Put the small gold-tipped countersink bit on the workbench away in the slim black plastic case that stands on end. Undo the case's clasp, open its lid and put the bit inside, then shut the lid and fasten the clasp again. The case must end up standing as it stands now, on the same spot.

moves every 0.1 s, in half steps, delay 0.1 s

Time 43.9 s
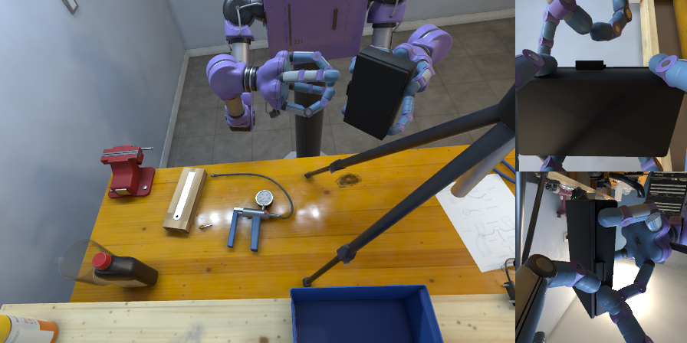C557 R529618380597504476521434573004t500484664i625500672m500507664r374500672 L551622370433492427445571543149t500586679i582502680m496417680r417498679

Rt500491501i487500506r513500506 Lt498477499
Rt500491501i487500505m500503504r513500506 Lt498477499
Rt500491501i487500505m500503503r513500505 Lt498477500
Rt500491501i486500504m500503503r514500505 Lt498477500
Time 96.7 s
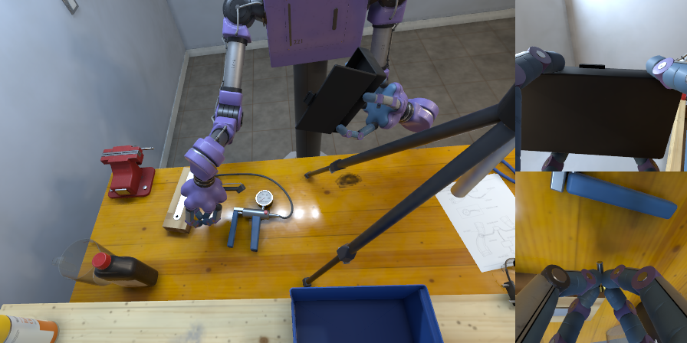C557 R427707341473593476447465423010t500488678i511501677m502518677r485498678 L541636389415449487454560566142t500583680i578510680m496421680r419492679

R511418476479454479500i496499498m498496498r505502497
R517400481475446479500t500502499m498495498r506502497 L498498500498500502500
R526394491473444481500i495499497r507502496
R530392503473442483500
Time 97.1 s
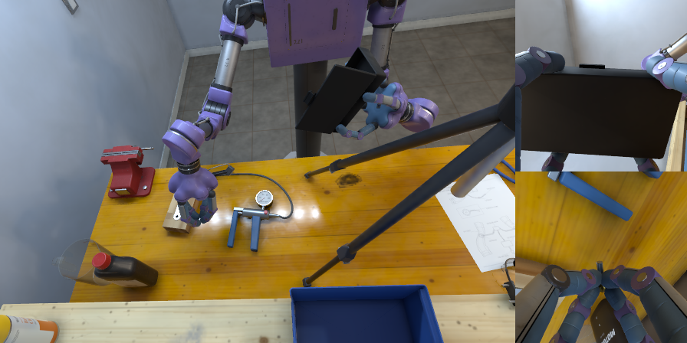C557 R430691336495591459467460415010t500488678i511501677m502518677r485498678 L541636389415449487454560566142t500583680i578510680m496421680r419492679

R537388513471442487500
R541390522472444489500
R545396532474446491500
R548400540474446493500
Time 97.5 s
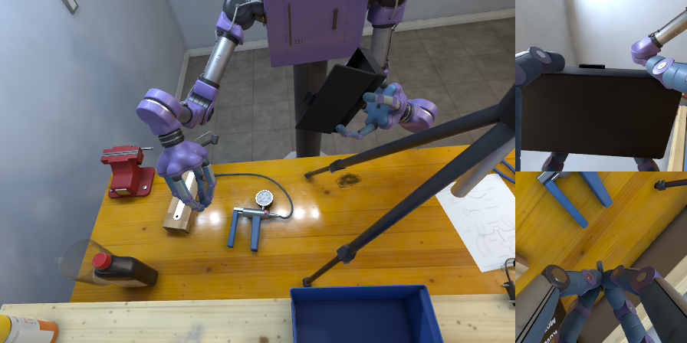C557 R439668337523581445498444417009t500489677i511501677m502518678r485498678 L541636389415448488454560566142t500583680i578510680m496421680r419492679

R550404548474446495500
R552408556474446497500
R555414562474446497500
R557420566472446499500
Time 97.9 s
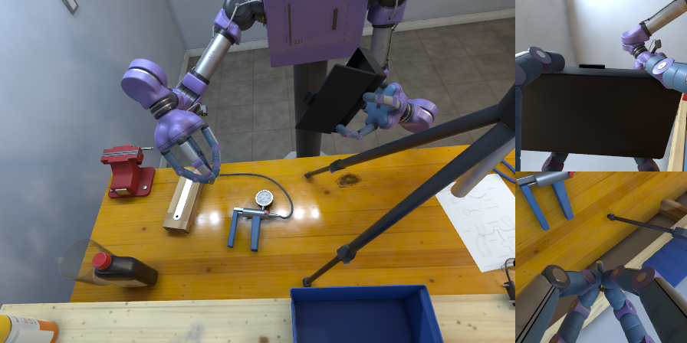C557 R450647347547569445526430434009t500489677i511501677m502517678r485498678 L541636389415448488454560566142t500583680i578510680m496421680r419492679

R559426570470446499500
R561434576470444501500
R561442578468444501500
R561450578466444503500
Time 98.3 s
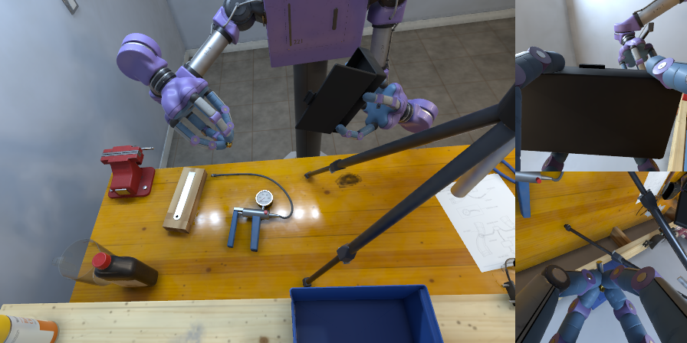C557 R463631362566559453547419464009t500489677i511501677m502517678r485498678 L541636389415448488454560566142t500583680i578510680m496421680r419492679

R561460576466444503500
R561472570464444505500 Lt499481499i471489497m507531497r533506497
R559482564462446506500
R556492558460448506500
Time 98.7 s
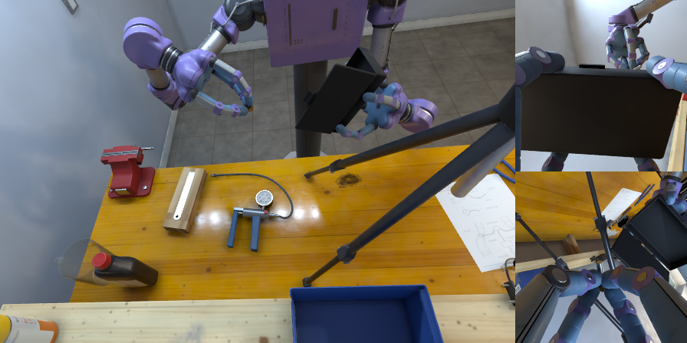C557 R477623378580552469556417506009t500489677i511501677m502517678r485498678 L541636389415448488454560566142t500583680i578510680m496421680r419492679

R556500550458452506500
R556510538456454506500
R555516528456456506500
R563526517460460506500
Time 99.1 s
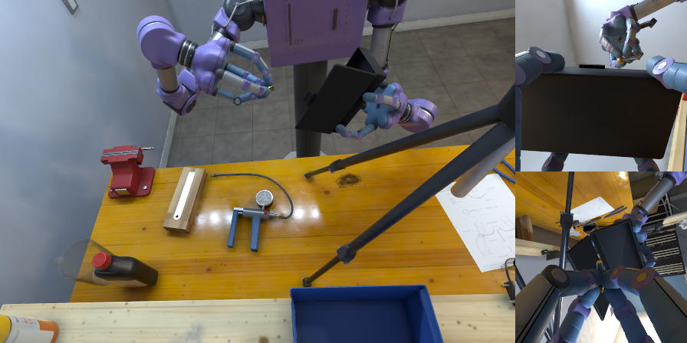C557 R489622390586548483550429550009t500489677i511501677m502517678r485498678 L541636389415448488454560566142t500582679i578510680m496421680r419492679

R574536509466468505500
R586542498478480505500
R588540490492492502500
R588534486
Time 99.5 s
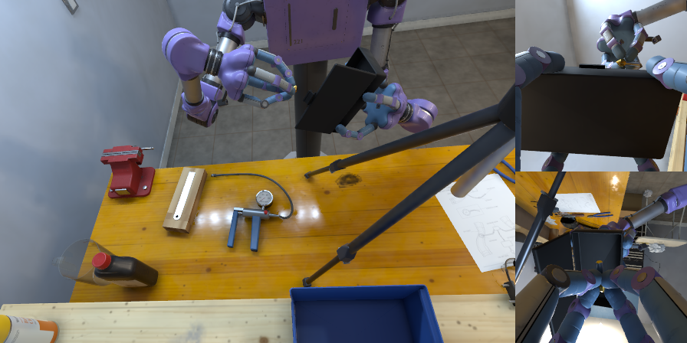C557 R504629392587548492537446576009t500489678i511501677m502517678r485498678 L540636389415448487454560566142t500582679i578510680m496421680r419492679

R583528485500502500500
R570522487498504500500
R548518494
R532518497
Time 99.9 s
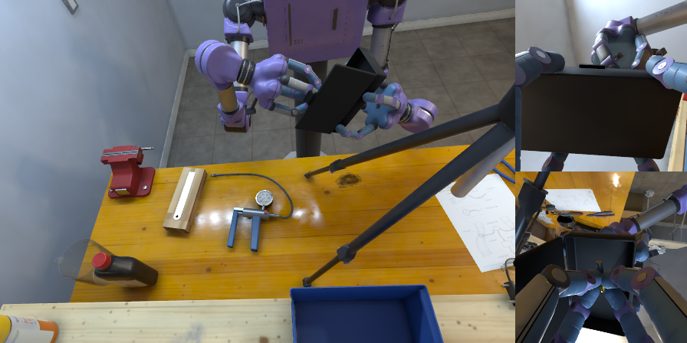C557 R522636389587548491536447577009t500489678i511501677m502517678r485498678 L541636389415448488454560566142t500582679i578510680m496421680r419492679

R528518497
R528516497
R524512499
R520510497
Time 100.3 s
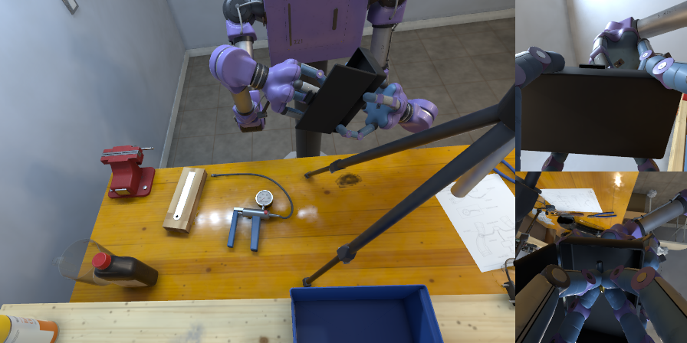C557 R529639388587548491537447577009t500489678i511501677m502517678r485498678 L541636389415448488454560566142t500582679i578510680m496421680r419492679

R518510497
R512508500
hold
R500500500
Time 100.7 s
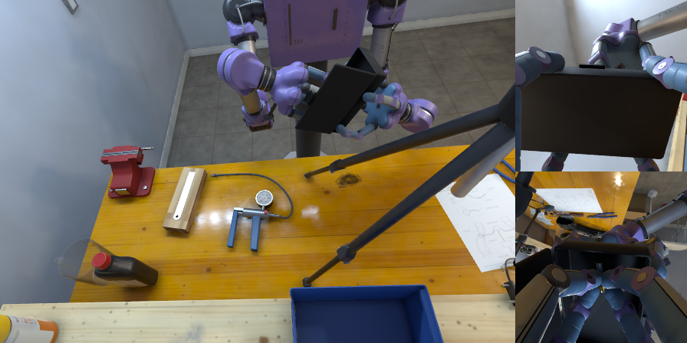C557 R532642388587548491537447577009t500489678i511501677m502517678r485498678 L541636389415448488454560566142t500582679i578510680m496421680r419492679

hold
Ri496499498
Rt500500499i498499498m498497498r504502497
Rt500495500i505499500m498501500r498502499
Rt500490501i511499501m498505501r493502500
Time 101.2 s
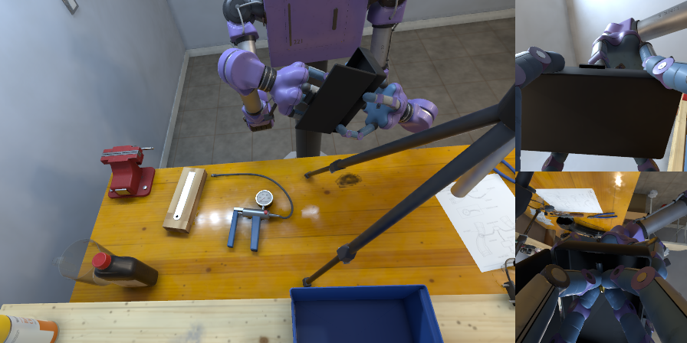C557 R532642388587548491537447577010t500488677i511501677m502518677r485498678 L541636389415448488454560566142t500582679i578510680m496421680r419492679

Rt500489502i512499502m498506501r492502501
Rm498505501r492501501
Rr496500501
Rm500501501
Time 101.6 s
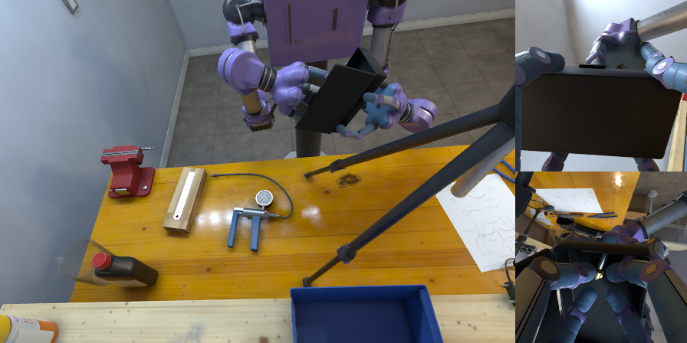C557 R532642388587548491537447577027t500477679i522500678m500523678r477500678 L541636389415448488454560566142t500582679i578510680m496421680r419492679

hold
hold
R498498500 Lt499481499m508531497r533505497
R488494502 Lt499481499
R476488503 Lt499481499
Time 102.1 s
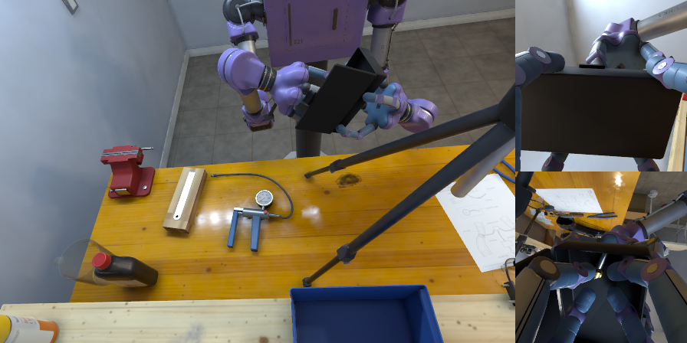C557 R532641388587548491537447577028t500476679i523500679m500524679r476500679 L541636389415448488454560566142t500582679i578510680m496421680r419492679

R462480506 Lt499481499i470489497r533506497
R452472506 Lt499481499
R444468506 Lt499481499
R440466506 Lt499481499
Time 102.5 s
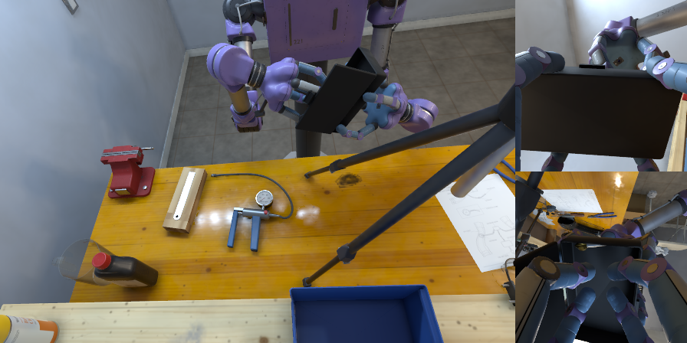C557 R525637389587548490537448576028t500476679i523500679m500524679r476500679 L541636389415449488454560566142t500582679i578510680m496421680r419492679

R456476504 Lt499481499
R480490501 L500498500500500500500t499481499
Lt499481499
R502500500 Lt499481499
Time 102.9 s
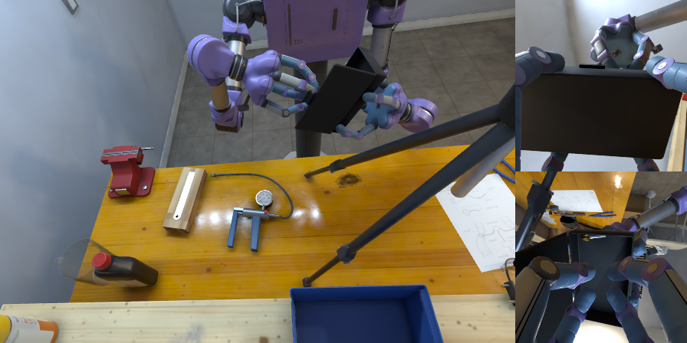C557 R516632390587548490537448576028t500476679i523500679m500524679r476500679 L541636389415449487454560566142t500582679i578510680m496421680r419492679

R500500502t500503500i498500500m500497500r502500500 Lt499481499
R482488497502498500500t500506500i495500500m500494500r505500500 Lt499481499
R456472492504496500500 L500498500500502498500t499481500
R439464488506496500500t500506500i495500500m500493499r505500500 L500498498500504498500t499481500
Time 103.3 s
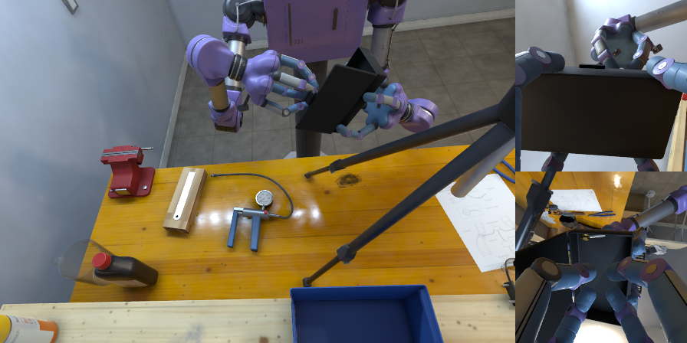C557 R515632390587548491537447576023t500479679i522500679m500522680r478500679 L541636389415449487454560566142t500582679i578510680m496421680r419492679

R439464488506494498500t500506500i495500500m500493499r505500500 L502498498500504498500t499481499
R455472478504494498500t500506500i495500500r505500500 L502498498500504498500t499481499
R474482461506494498500t500506500i495500500m500495500r506500500 L502498498500506498500t499481499
R494492444506494498500t500506500i494500500m500495500r506500500 L504498498500506498500t499481499
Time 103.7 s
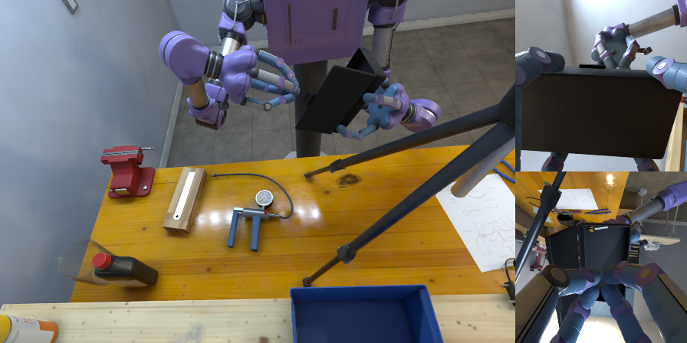C557 R503624387588548497533444576008t500487679i516500679m500514679r483500679 L541636389414450490457560567142t500582679i578510680m496421680r419492679

R503496434506494498500t500506500i494500500m500495500r506500500 L504498498500506496500t499481500
R505498430506496498500t500505499i493500499m500494499r507500499 L502498498500506496500t499481500
R507500428506496498500t500504498i496500498m500497498r504500498 L504498498500506498500t499481499r533507497
R509504434506496498500t500507496i491499495m500492496r509500495 L502498498500504498500t499481499
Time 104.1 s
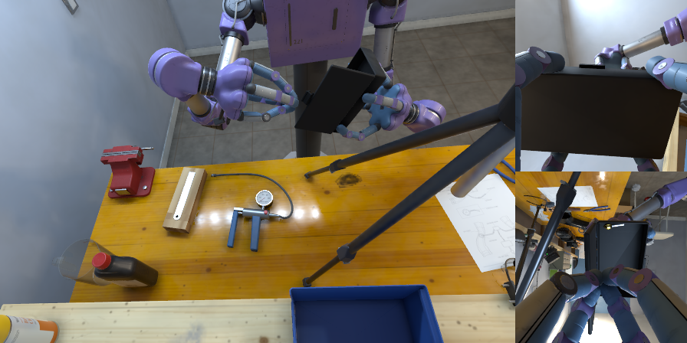C557 R502623374589546503529440574001t500491681i513501681m500511680r487500681 L542636388412452494462561569142t500582679i578510680m496421680r419492679

R518508441504496498500m500492496 L502498498500504498500t499481499
R534516457502500498500 L502498498500504498500t499481500
R551526474m500492496 L502498498498504498500t499481500
R546526504500502498500i492500496 L502496498500500496500t499481500
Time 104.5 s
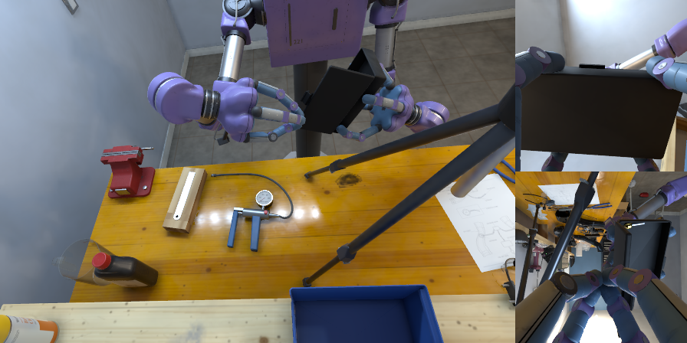C557 R506625361589544508525436573000t500491680i512501680m500511680r488501680 L542636388412454496465561571142t500582679i578510680m496421680r419492679

R525516533500500496500 L504496496502494496500t499481500
R508506548498500496500t500506497r508500496 L502494498502488494500t499481500
R506504550496502496500 L502492498502486494500t499481500
R508506546494506494500m500493496 L504492494502486492500t499481500
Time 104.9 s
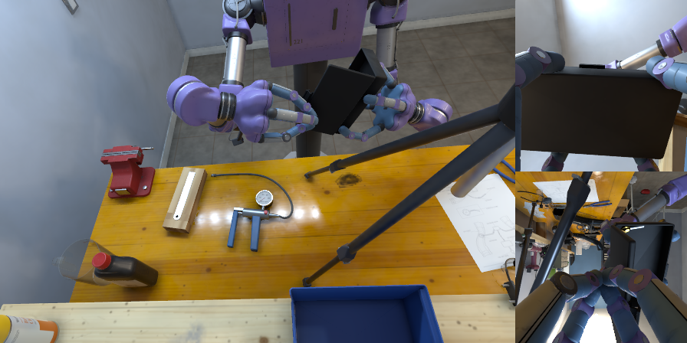C557 R513628366590542507524436573000t500491680i512501680m500511680r487501680 L543636387410457493465562570142t500583679i578510680m496421680r419492679

R508508542492508494500i493500496 L506492494504486492500t499481500
R512510538492510496500t500505497 L504490494504484492500t499481500
R517510535492512496500r507501496 L504490494504482492500t499481500i471488498
R521512531494514494500i493501496 L506490494504482492500t499481500
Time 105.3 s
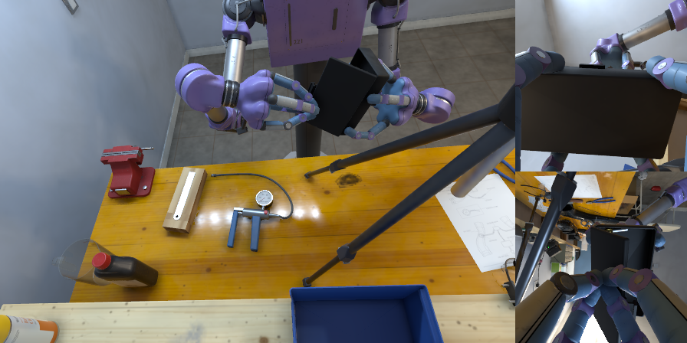C557 R515630375592539499526440575000t500491680i512501680m500511680r487501680 L544634385409463482461563567142t500582679i578510680m496421680r419492679

R525512529496514494500t500505497 L506490494504482492500t499481499i471488497
R529512527496512494500 L504490492504480490500t499481499
R533510525496510494500 L504490492504480490500t499481500
R535506519498506494500m500493496 L506490494504482490500t499481500
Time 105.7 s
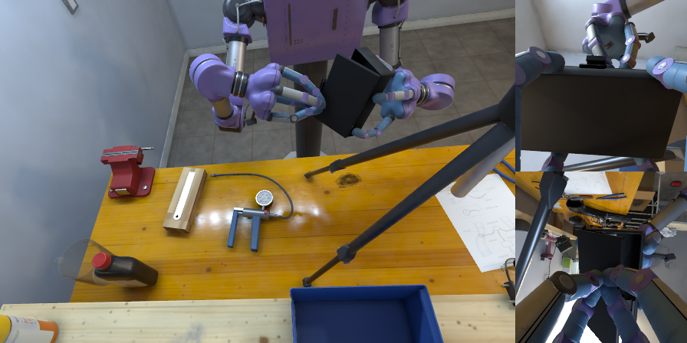C557 R520632381593536488532442575000t500491680i512501680m500511680r487501680 L545633383410470469457564563142t500582679i578510680m496421680r419492679

R535504515500504494500i494501496 L506490494504482492500t499481500
R532504507500502492500 L504490494502482492500t499481500
R526502501500502492500t500504497r506501496 L502490496502484492500t499481500
R518502493502496492500m500494496 L502492494504486492500t499481499
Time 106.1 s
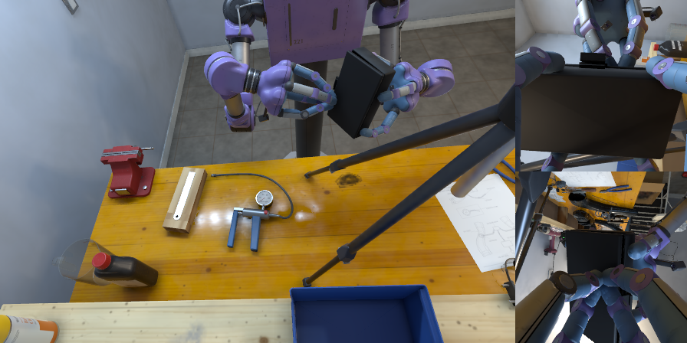C557 R528633384594531484532441574000t500492680i513501680m500511680r487501680 L546631381413477456453566559142t500582680i578510680m496421680r419492679

R510500490502490492500i494501497 L504492494504486492500t499481499
R506500488502488492500 L500492494502486494500t499481500
R506498490502490494500i495502498r506501497 L500492494502488494500t499481500
R504498494502492496500 Lt499481500
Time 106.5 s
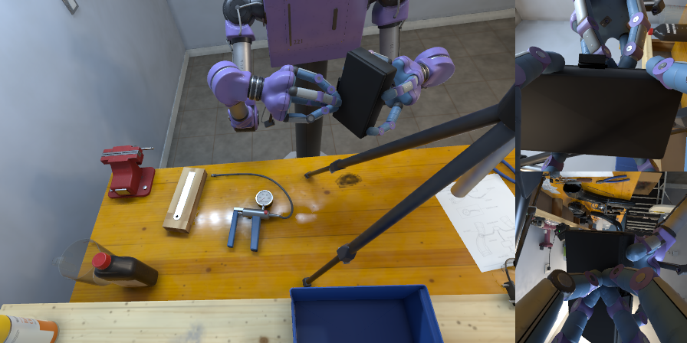C557 R530633382596526489525439575000t500491679i512500679m499510679r487500680 L547630380417483447451568555142t500582679i578510679m496421680r419492679

Rm501495498 L498496496500496500500t499481500
Lt499481500
Rt500504498i496503498 Lt499481500
Rt500504497m502495497 Lt499481500
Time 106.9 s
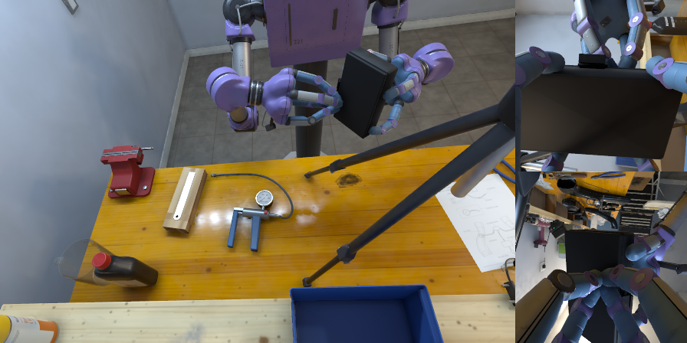C557 R530633381597524492521438575000t500491679i512500679m499510679r487500680 L547629380418485445451568554142t500582679i578510679m496421680r419492679

R496490498500504498500 L500496494500496500500t499481500
R484476495500510496500t500504497r505500497 L502490490500492500500t499481500
R480468493500512496500m501495497r505500497 L503486486500490500500t499481500
R480466493500512496500t500503498i496502497r505500497 L505484486502488498500t499481500r533508497
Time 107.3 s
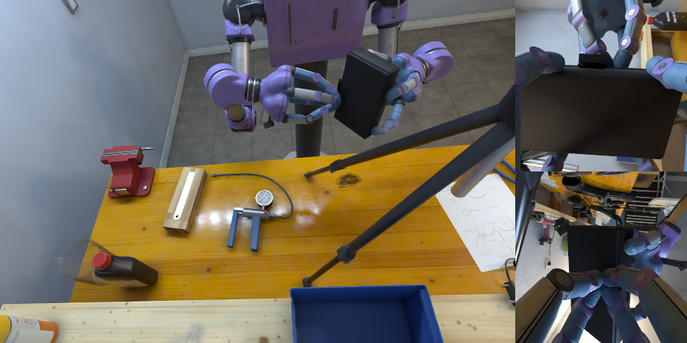C557 R528630380597522488524437574000t500491678i513501679m500511679r487501679 L548628378420485442449568553142t500582680i578510680m496421680r419492679

R488464498500512496500m501495497 L509484484502488498500t499481500
R490466502500510496500 L509482482502488500500t499481500
R498470504500510496500 L509482482502486500500t499481500
R504472506500510496500t500498500i503501500m500502500r498500500 L509482482502486498500t499481500
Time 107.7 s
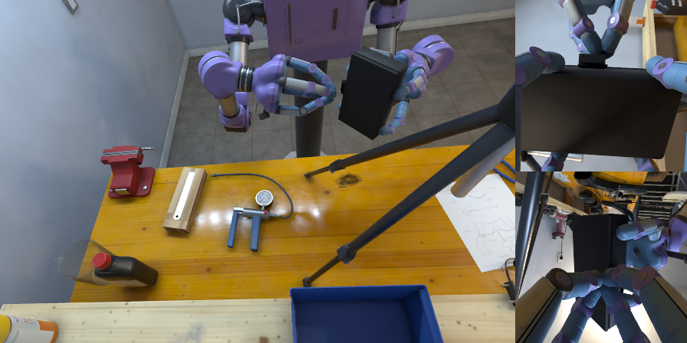C557 R526622379596520480528437572000t500491678i513501679m500511679r487501679 L550625374425487435445568549142t500582680i578510680m496421680r419492679

R512476510500510496500t500499500i500501500m500498500r501500500 L507482486500488498500t499481499
R520482511500510498500t500501500 L508486488500490500500t499481499
R524490511500510498500t500501500i500501501 L506492492502494500500t499481500
R524498507498508498500i499501500m501497499r503501499 Lt499481500
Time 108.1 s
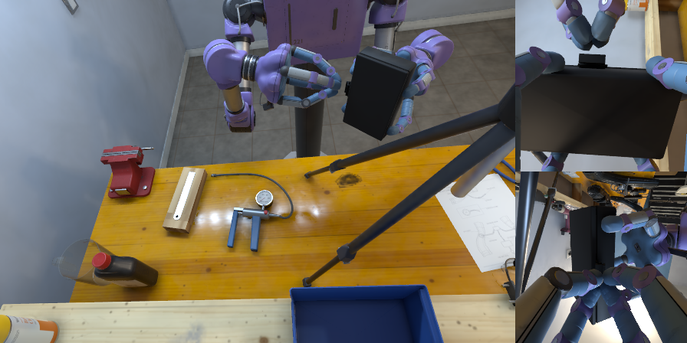C557 R529618381595518473532436570002t500490679i515502679m500511680r486501680 L551622371431488429442568545142t500582679i578510680m496421680r419492679

R522502501t500501500i498501500r504500499 L500498500t499481500
R518502497500502500500t500497500i502501499 Lt499481500
R516500495 Lt499481500
R518502493t500500498i498502497m500497497r501500498 Lt498481499
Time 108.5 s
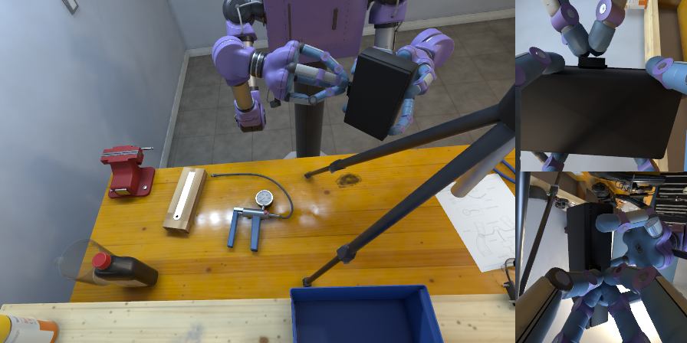C557 R533618381594517470534436569003t500489679i516502680m501511680r488500679 L552622370431489429442568545142t500582680i577509679m495420680r418492679

R520502491t500502498i495502497m499495496r502500497 Lt498481499i472489498
R522504491 Lt498482499m510532497r535507497
R524504491m499496497 Lt498483500i473491498m512533497
R524504491t500506497i488501494m499488493r508500496 Lt500483499i473493497m508532497r535508497
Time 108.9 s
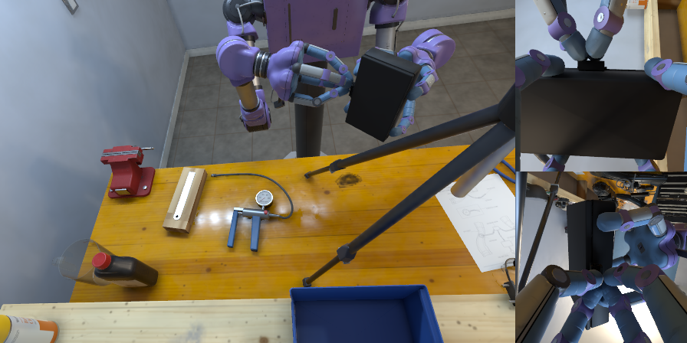C557 R535617380594517470534436569001t500490677i516502678m502511679r490501676 L553623370431489429442568546142t500580679i576506679m492419679r417492679

R524504491t500513493i476500486m499476485r520499488
R524504491t500519489i468499479m499468477r528499481
Rr528498481
hold
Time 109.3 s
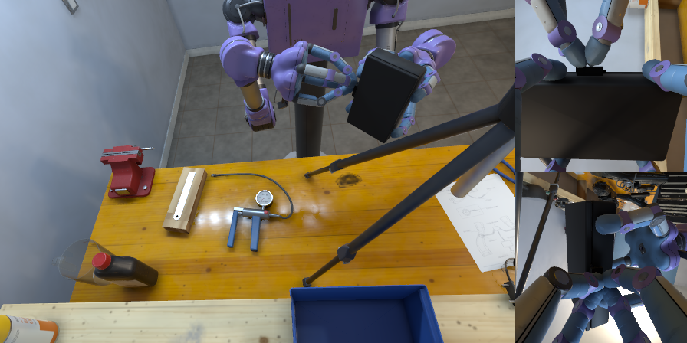C557 R537618379594517470534436569000t500494675i512502677m501510678r490503676 L553623370431489429442567546141t500577679i571504679m487417678r414491678

Rm499468477r529498481 L490494504498500498500
Ri470499479
Rt500517489
R506502498
R496502502i469498479r530497481
R480502509
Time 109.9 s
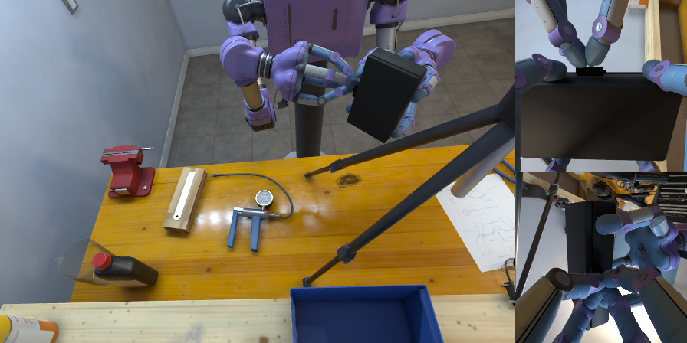C557 R537618379594517470534436569000t500494676i512502678m501510678r490503676 L553623370431488429442567546141t500577679i571505679m487417678r414491678

R467500515
R453492520500496502500t500519488r530498479 Li476490497m508530498r535508498
R441486518500490502500m499468477
R432480511500482502500 Lt500483499i475487497m506529498r534509498
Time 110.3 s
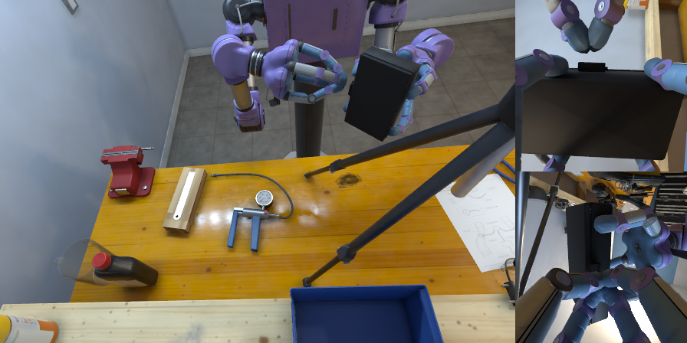C557 R530617382594518471534436569000t500493677i512501678m501510679r490502678 L552622371431488429442568545140t500580679i573510679m491420679r416492679

R426474503502476500500m499467476
R442476500502480500500t500519487i469499478
R470486501t500518487i470499478m499468476r529498479 Li476487497m505529498r534510498
R496496502500496500500t500512492i478499485m500476484r521499486
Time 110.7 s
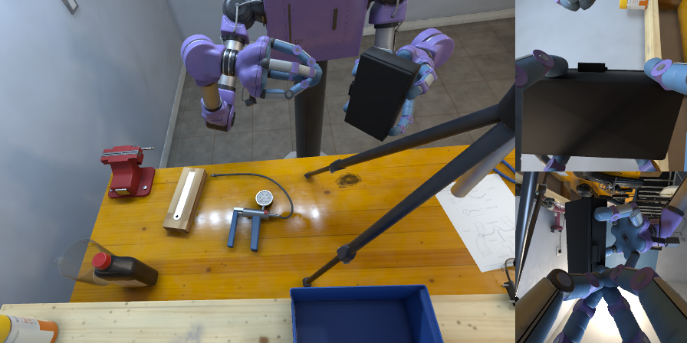C557 R516612384597519484525436573000t500493677i512501678m501510679r490502678 L552622370431489429442568545140t500580679i573509679m491420679r416492679

R502500500t500506495i487498491m500485490r512499492
Rt500500499i496498497m501494496r503500498
Rt500499499i497498498m501496497r501500499 Li476486497m505529498
Rt500493503i506499502m501503501r494500502
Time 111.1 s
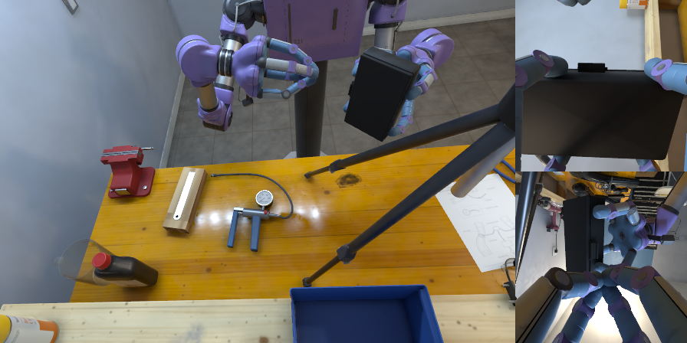C557 R516612384597519485524436573000t500491677i513500679m502510679r489502678 L552622370431489429442568545140t500580679i573509679m490420679r416493679

Rt500473509i536499509m501522507r463499510
Rt500434510i593500503m500565510r405500504
Rt500416501i609500488m500582504r384500485 Lt501483500i476486497m505529498r535511498
Ri591501474m499574495r408500473
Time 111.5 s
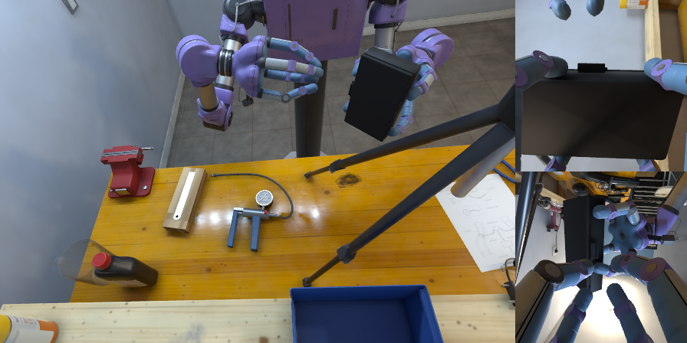C557 R516612384597519485524436573052t500461687i549498689m503532686r452501689 L552622370431489429442568545140t500580679i572508679m489420679r415493679

Rt500462491i552501472m499543491r447499471
Rt500484494i524501482m499524492
Rt500491496m499511495r486499489
hold
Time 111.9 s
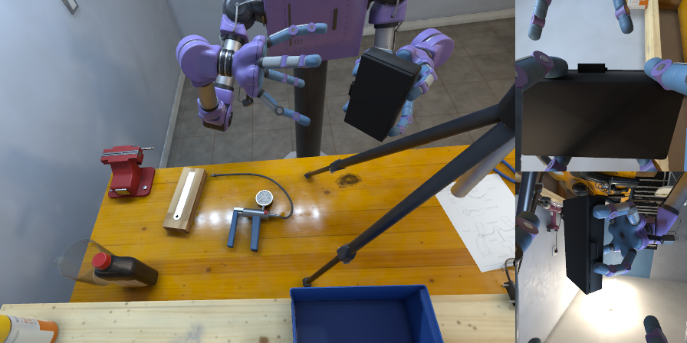C557 R516612384597519485524436573192t500393680i640499663m502605682r361501663 L552622370431489429442568545141t500580679i572508679m488420679r415494679

Ri508500493m499502499r497500497
R498502500502502500500t500509501i506501494m499493500r499500499 L500498500500500498500
R496510498506512502500t500515501m499488500 L498502498502500492500
R494518498510522504500t500513500 L498504498505502486500
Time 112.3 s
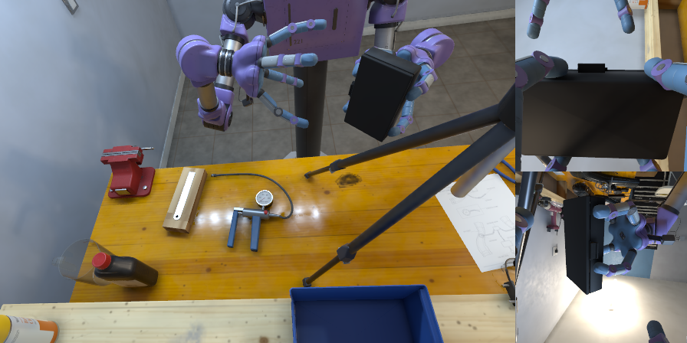C557 R516612384597519485524435573195t500391679i644500659m501608679r354500657 L552622370431489429443568545141t500580679i572508679m488420679r415494679

R492520498510528504500t500508499m500490499 L498506498509502482500
R496518496508526504500t500504499m500489499 L500508498509502478500
R500514492506522506500t500504500m500489500 L498510496511502474500
R506508488502518508500t500505500m500488500 L498510494511504472500
